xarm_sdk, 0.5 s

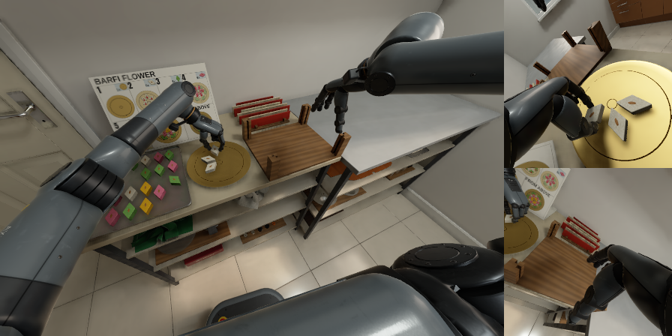R 498 -347 229, 0 0 -100, 100 0 0, 96, tips 17 -13 122, 29 106 123, 6 107 125, -18 107 121. L 666 -7 45, 0 0 -100, 16 99 0, 16, tips 16 -23 123, 25 -65 125, 6 -45 65, -13 -42 58. Camera 126 -20 498, 65 -17 -74, -25 -97 0
right.set_servo_cartesian([497.9, -346.6, 229.1, -180.0, 0.0, 90.0])
right.set_gripper_position(850)
right.move_thumb(16.8, -12.7, 121.9)
right.move_index(29.1, 106.0, 123.5)
right.move_middle(5.6, 107.0, 124.6)
right.move_ring(-18.0, 106.8, 121.1)
left.set_servo_cartesian([666.2, -7.3, 44.9, 180.0, -0.2, 171.1])
left.set_gripper_position(139)
left.move_thumb(16.1, -22.7, 123.3)
left.move_index(25.1, -65.0, 124.8)
left.move_middle(5.6, -44.7, 65.3)
left.move_ring(-13.5, -42.2, 58.1)

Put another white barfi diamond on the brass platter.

right.set_servo_cartesian([497.8, -346.8, 229.1, -180.0, 0.0, 89.9])
left.set_servo_cartesian([668.4, -8.8, 33.6, 179.9, -0.2, 172.5])
left.set_gripper_position(3)
left.move_thumb(17.4, -29.6, 122.0)
left.move_index(24.1, -58.3, 122.9)
left.move_middle(5.6, -44.7, 65.2)
left.move_ring(-13.2, -41.4, 58.5)
